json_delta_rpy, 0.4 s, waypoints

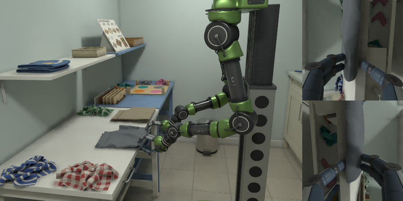R 479 -97 812, 95 25 -21, 20 6 98, 31, tips 0 -24 145, 12 25 146, -12 23 146. L 477 92 813, 95 -25 -21, -20 5 -98, 31, tips 0 25 145, 12 -23 147, -12 -24 147. Base. Camera 145 1390 1451, 20 -94 -28, -98 -20 -3

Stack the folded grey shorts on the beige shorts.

{"right": {"grip": 0.14, "thumb": {"thumb_x": 0.0, "thumb_y": 5.9, "thumb_z": 0.0}, "index": {"index_x": 0.0, "index_y": -6.3, "index_z": 0.0}, "middle": {"middle_x": 0.0, "middle_y": -6.4, "middle_z": 0.0}}, "left": {"position": {"x": 0.0, "y": 0.0, "z": -0.1}, "grip": 0.14, "thumb": {"thumb_x": 0.0, "thumb_y": -6.4, "thumb_z": 0.0}, "index": {"index_x": 0.0, "index_y": 7.8, "index_z": 0.0}, "middle": {"middle_x": 0.0, "middle_y": 7.6, "middle_z": 0.1}}, "base": {"forward": -0.1, "left": 0.0, "turn_left": 0.0}}
